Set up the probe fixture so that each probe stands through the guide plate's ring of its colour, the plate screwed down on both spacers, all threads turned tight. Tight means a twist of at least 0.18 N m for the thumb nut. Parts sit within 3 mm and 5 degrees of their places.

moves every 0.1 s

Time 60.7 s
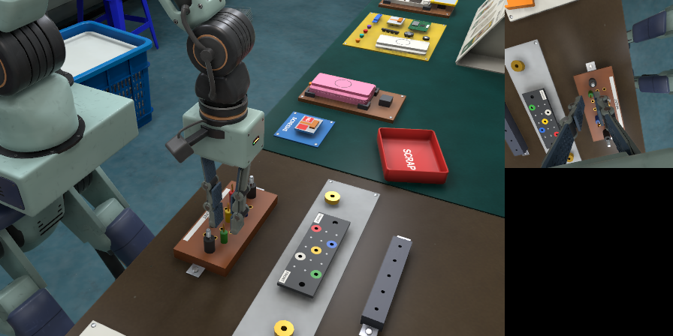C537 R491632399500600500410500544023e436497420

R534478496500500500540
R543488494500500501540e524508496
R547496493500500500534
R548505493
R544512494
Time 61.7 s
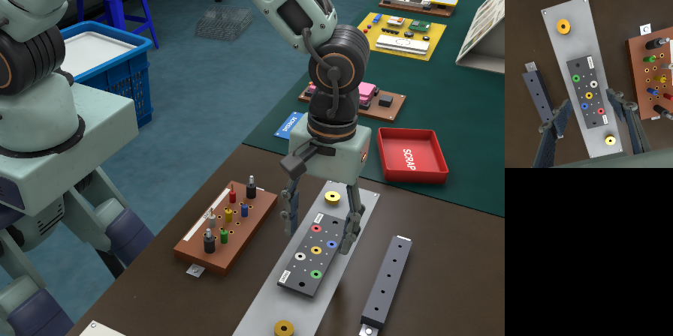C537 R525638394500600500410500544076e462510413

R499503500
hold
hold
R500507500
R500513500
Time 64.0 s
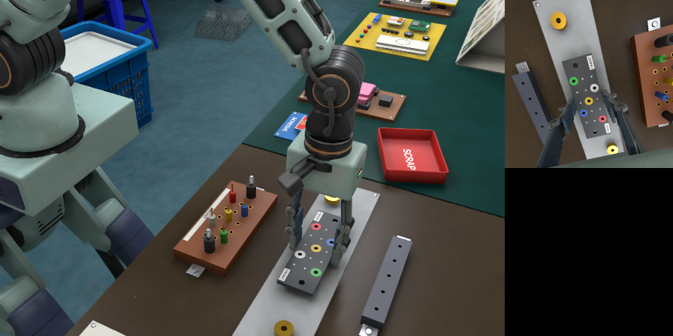C537 R525642395500600500410500544055e464513412

R494471503
R486463507
R473465513
R462475519
R455487522
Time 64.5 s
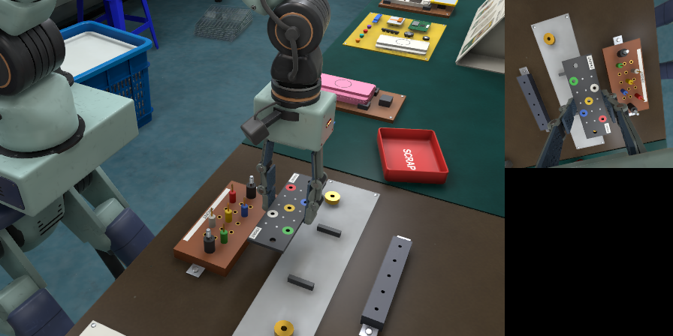C537 R511627401501600500410501544055e448501418

R453495523
R455502522
R459506521
R471509515
R484509508
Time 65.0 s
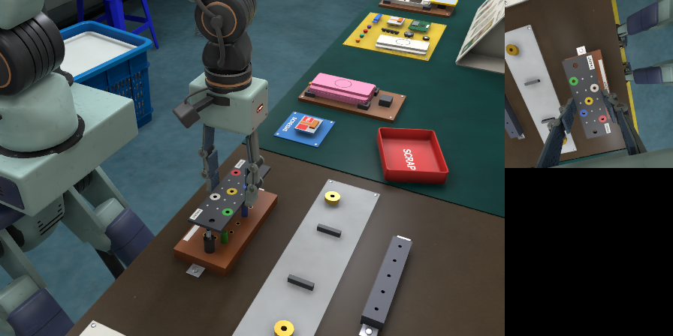C537 R491629411501600499410501544055e433495425

R494506503
R498502501
hold
hold
R501502500
R501505500
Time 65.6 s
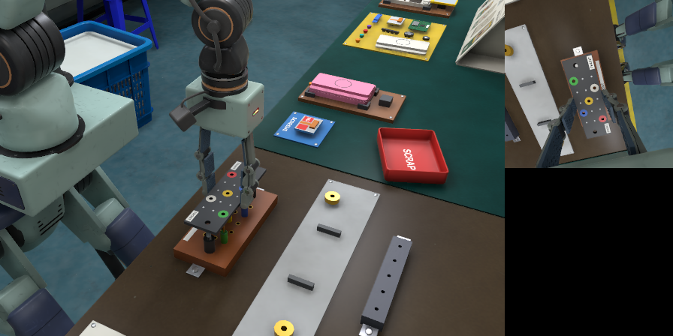C537 R490630411500600500410500544055e433495425

R500506500
R499505500
R500504500
R501504500
hold
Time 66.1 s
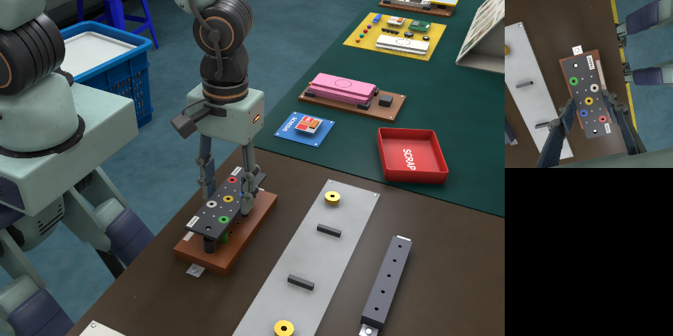C537 R490633411500600500410500544055e436496424

hold
hold
R499504500
R499508500
R500509500
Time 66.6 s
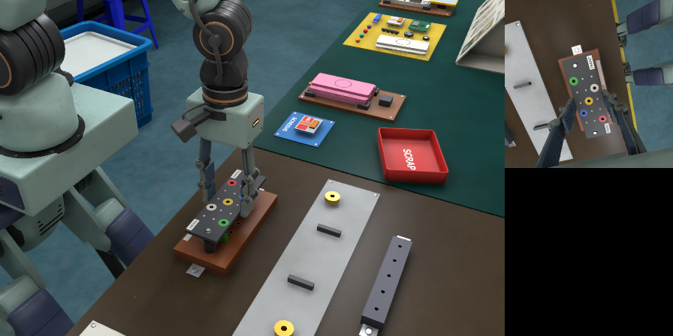C537 R490635411500600500410500544055e437496424

R500507500
R500504500
hold
hold
R500501500500500500515
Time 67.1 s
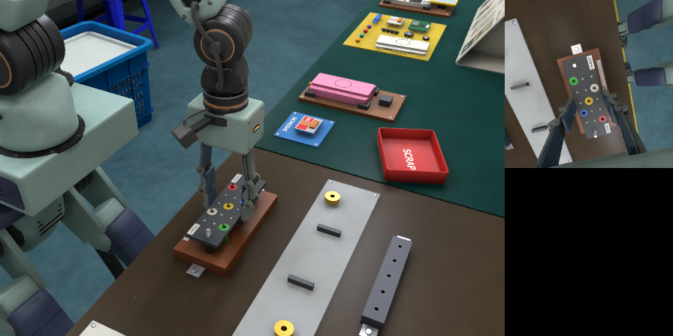C537 R490637411500600500410500544055e439497423

hold
hold
hold
hold
hold
R500493500500499500500
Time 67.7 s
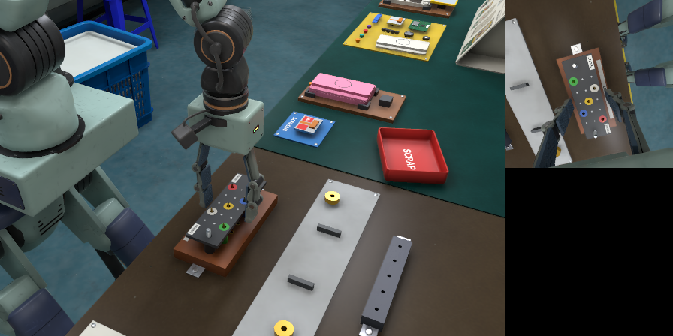C537 R490636411500600500410500543070e438497423

R501485498500497500500
R504478489500492500500
R508476479500487500473
R512481468500484500500
R516488458500483500500
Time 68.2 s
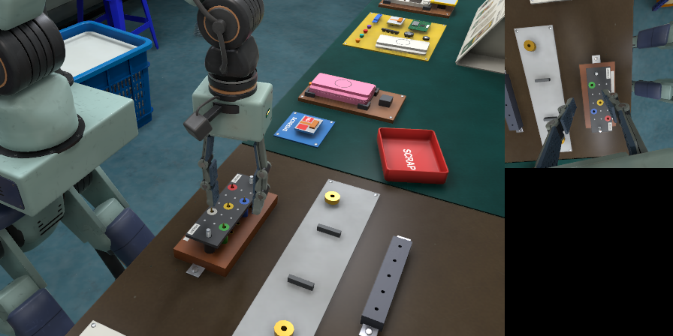C537 R494626401500600500403500524053e434496423

R518495453500483501500
R519499452500484501500
R519500452500484500500e521512479
R518501451499484500500
R518505452499484500500
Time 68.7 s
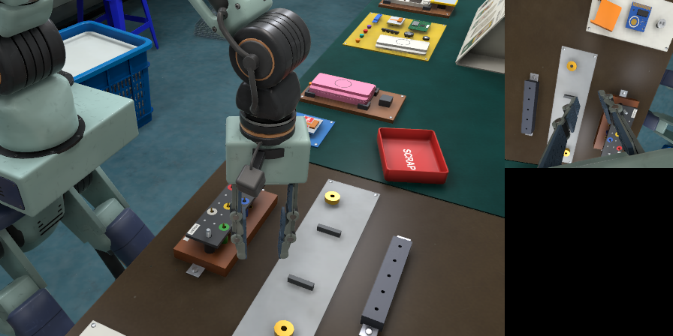C537 R505626375499600500400499494043e444501411

R518510453500484499500
R515520461500484499500
R511527472499486500500
R507525484499491500500
R503518494499495499500
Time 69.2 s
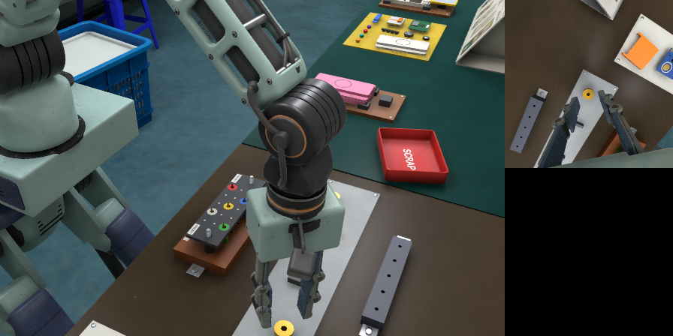C537 R511637358499600501404499471043e454512396

R500509499
hold
hold
hold
hold
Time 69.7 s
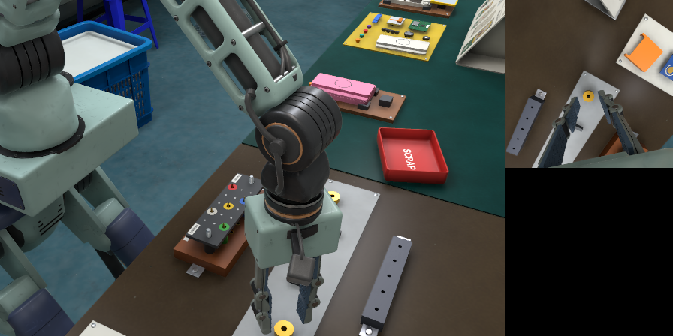C537 R511638358500600500405500469043e454513396

R500507501
R500513501
R500514501
R500511500
R500506500
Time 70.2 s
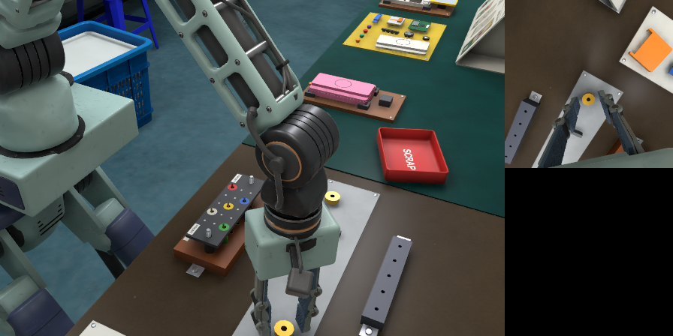C537 R511644359500600500405500470043e456515394

hold
hold
R500500500500500500460
R500500500500500500460
R500500500500500500460
R500500500500500500464
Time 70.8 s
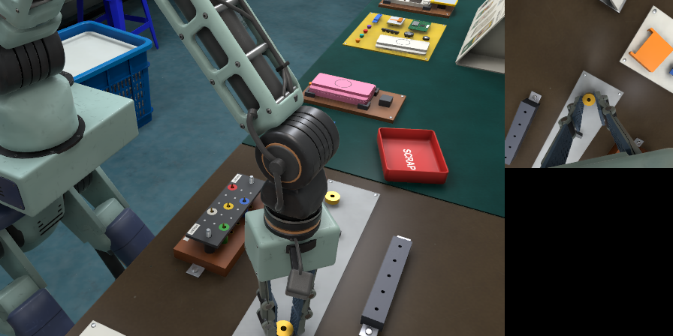C537 R511644359500600500405500470026e457515394

hold
hold
hold
hold
R500492500500498500500
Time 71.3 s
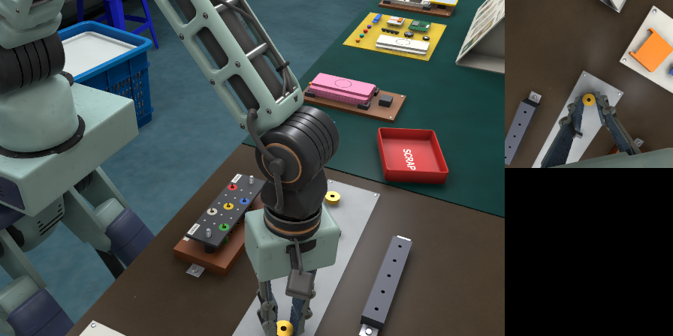C537 R511644359500600500405500469026e457515394

R500483501500496500500
R497472504500491500500
R493465509500485500500
R487465516500482500500
R483472523501481500500
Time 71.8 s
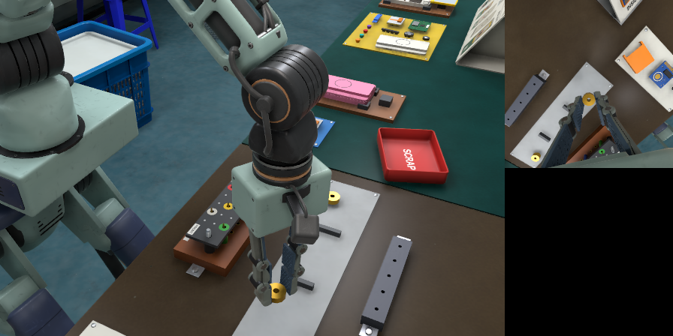C537 R507628364501600499415500447026e448507399

R477482530501481501500
R473489535501481501500
R470495540500482501500
R468499543501482501500
R470503540501483500500
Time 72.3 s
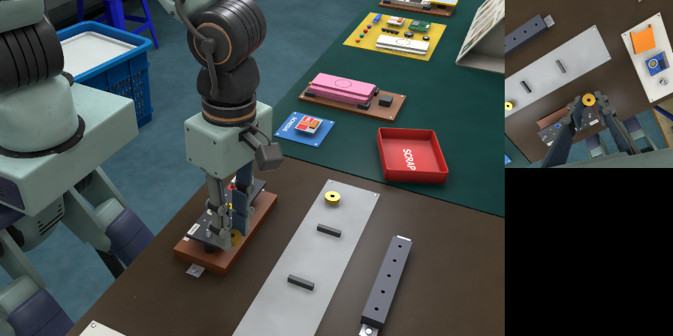C537 R491624384500600499438500421026e433497413

R472505536501484500500
R479507526501488501500e486495509
R488509516501492501500e494499497
R495507506501496500500e499501495
R499503502e500500497
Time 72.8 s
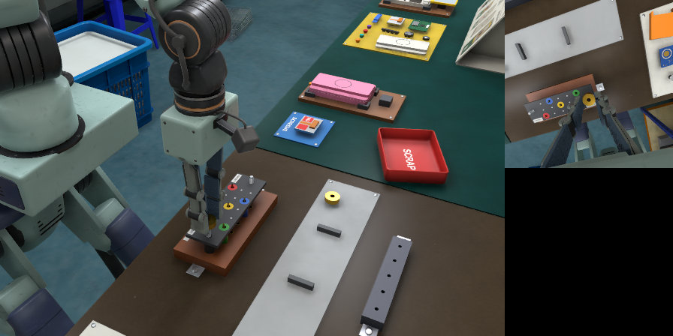C537 R483628394500600500452500412026e426495417

hold
R500500500500500500500
hold
R501502500
R501504500
R500505499
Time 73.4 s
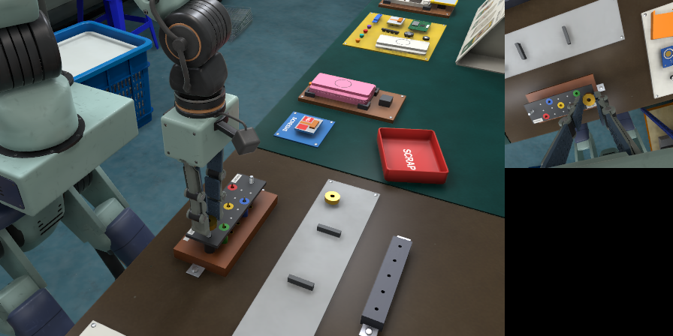C537 R483629394500600500452500412026e427495416

R500505500
R500506500
R500506500
R500504500
hold
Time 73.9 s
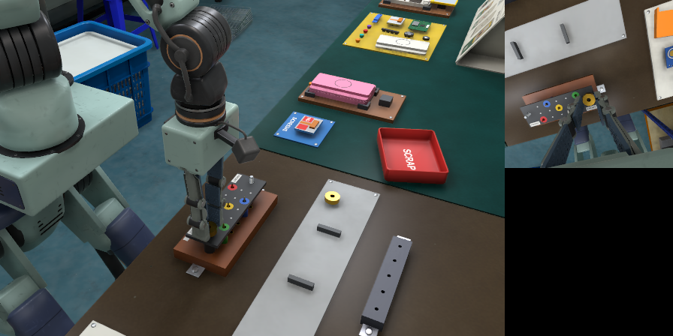C537 R483632394500600500452500412026e429496414

hold
hold
R500501500
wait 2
R500501500500512500500
R500501500500527500500
R500501500500541500500
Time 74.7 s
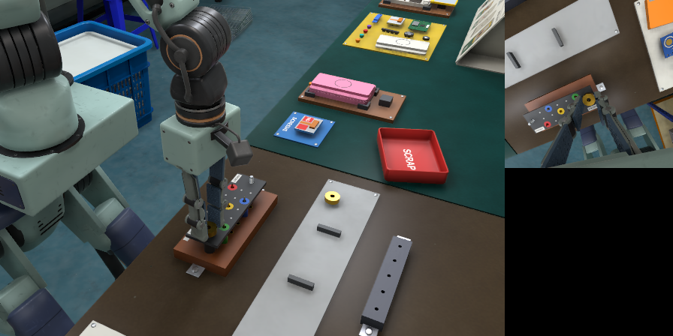C537 R483632394500600500437500423026e429496414

R500501500500550500500
R500501500500555500500
R500501500500557500500
R500501500500556500500
R500501500500556500500
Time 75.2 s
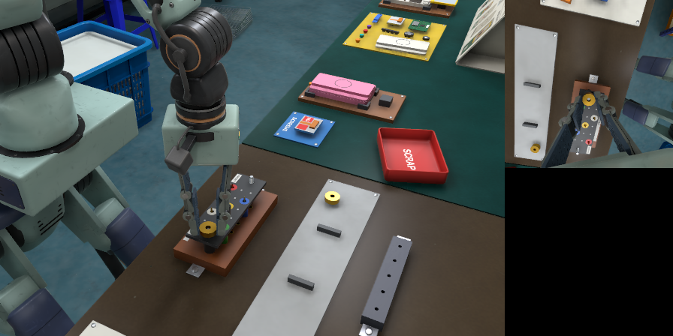C537 R483632394500600500401500511026e430496417

R500501500500556500500
R500501500499556500500
R501501500499556500500
R501501500500557500500
R501501500500556500500
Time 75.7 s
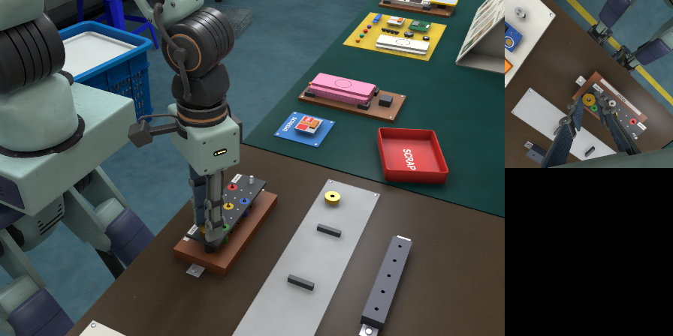C537 R483632394500600500459500591026e432496419

R501501500500556500500
R501501500499556499500
R501501500499556499500
R501501500499556500500
R501501500499556500500
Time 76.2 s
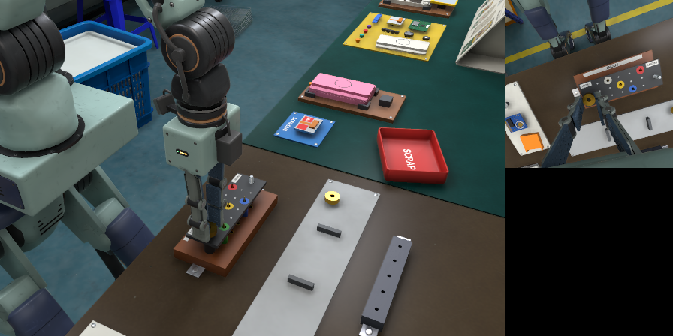C537 R483632394500600500558500582026e433496421

R501501500499556500500
R501501500499556500500
R501501500499556500500
R501501500499555500500
R501501500499556500500
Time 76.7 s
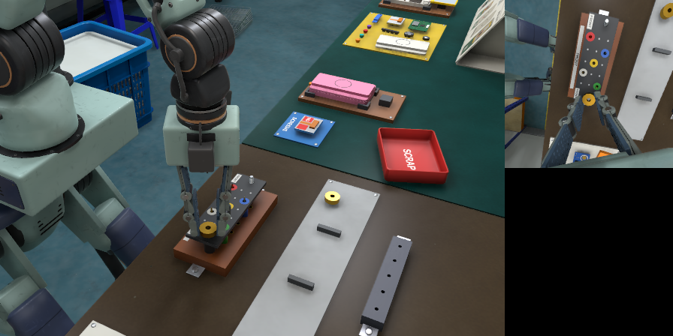C537 R483632394500600500600500492026e434496423

R501501500499556500500
R501501499499555500500
R500501499499556500500
R500501499499557499500
R500500499499556499500
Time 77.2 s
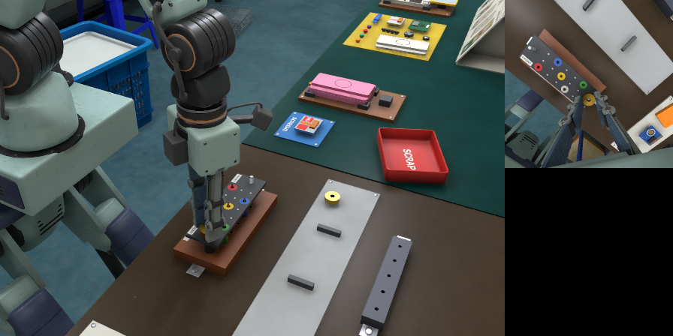C537 R483632394500600500543500410026e436496425

R500500499499556500500
R500500499499554500500
R500500499499546500500
R500500499499534500500
R500500499499519500500
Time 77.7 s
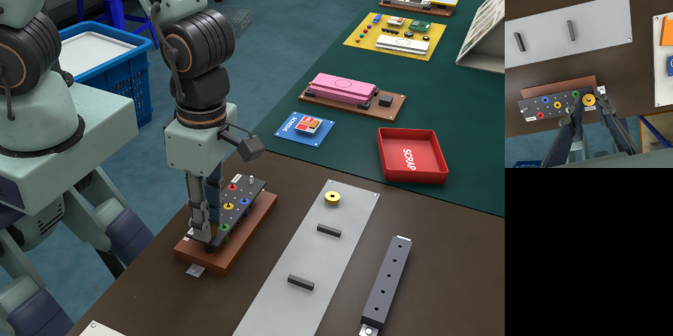C537 R483632394500600501457501410026e437496427

hold
hold
hold
R500500499499498500510
R501500499499495500508
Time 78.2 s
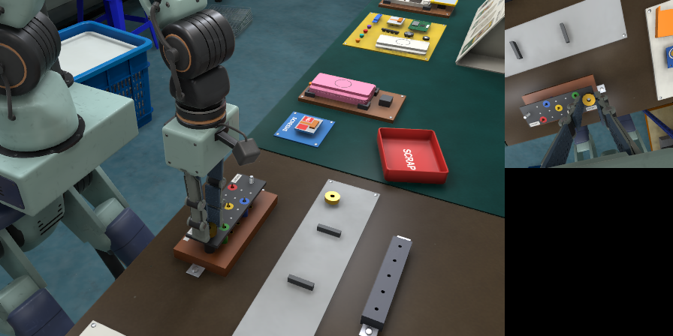C537 R483632394500600501453501412028e437496428

R501499500499485500500
R500499501499473500500
R499500501500460500500
R500500500500451501500
R501500499500447501500
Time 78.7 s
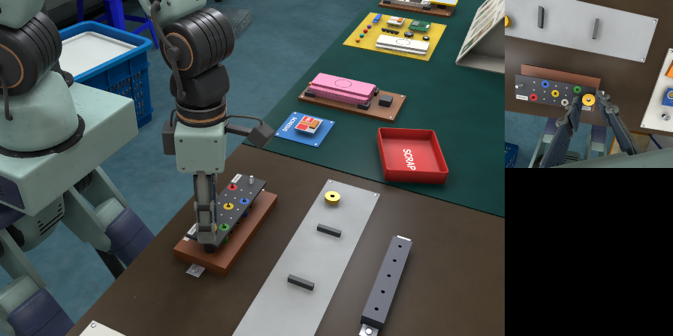C537 R483632394500600500509500400034e436496426

R500500500501445500500
R500500500501446500500
R500500500500445500500
R500500500500445500500
R500500500500445500500
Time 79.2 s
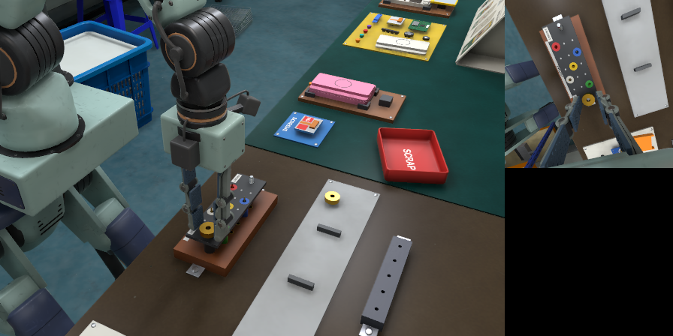C537 R484632394500600500590500457034e434496424

R500500500501446500500
R500500500501445501500
R500500500500446501500
R500500501500445500500
R500500501500445500500
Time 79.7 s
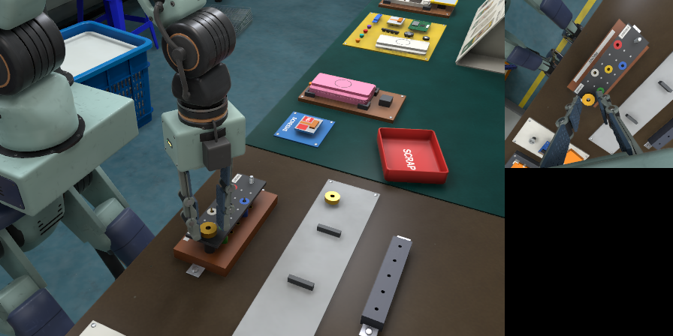C537 R484632394500600500583500555034e433495422

R500500500500445500500
R500500500501446500500
R500499500501446500500
R500500500500446500500
R500500500500444500500
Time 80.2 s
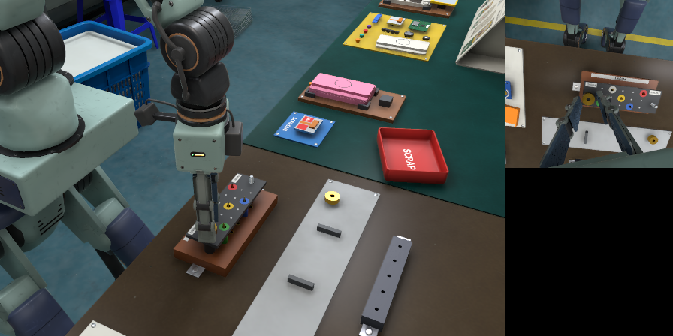C537 R484632394500600500496500600034e432495420

R499500500500445501500
R500500499500446501500
R500500499500445500500
R500500500501445500500
R499500500500446500500
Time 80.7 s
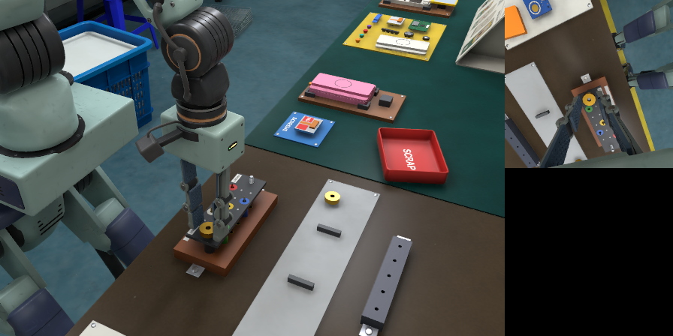C537 R483632394500600500412500548034e431496418

R500500500500446500500
R500500500500445500500
R500500500500445500500
R500500500500446500500
R500500500501447500500
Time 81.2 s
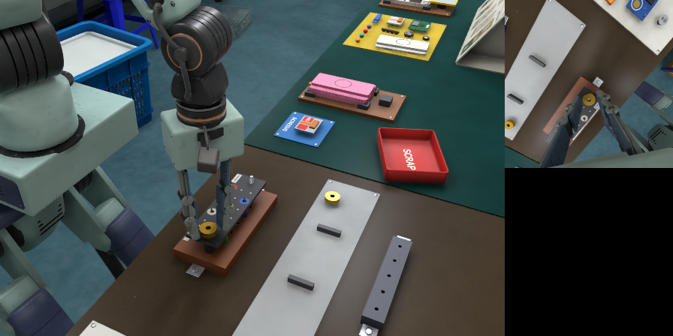C537 R483632394500600500414500449034e430496416

R500500500501456500500
R500500499500467500500
R500501500500480500500
R500501500500493500466
R500501500500509500500
